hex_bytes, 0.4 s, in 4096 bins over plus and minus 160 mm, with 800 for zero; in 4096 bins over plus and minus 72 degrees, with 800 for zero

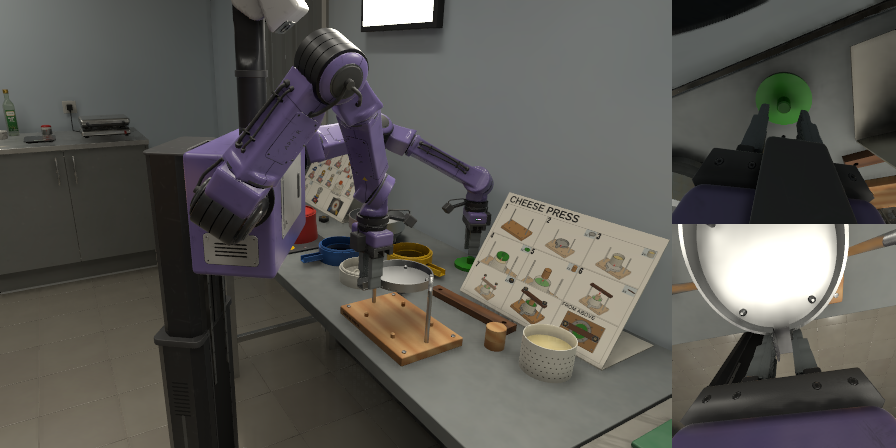R 80 473 1009, -1 100 -1, 48 0 -88, 26. L 419 559 1426, 0 100 0, -2 0 -100, 42. Base. Camera 620, 0 32 95, 100 -1 0

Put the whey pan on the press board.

802805AED800800800FFF8008008008008008008EB800800800
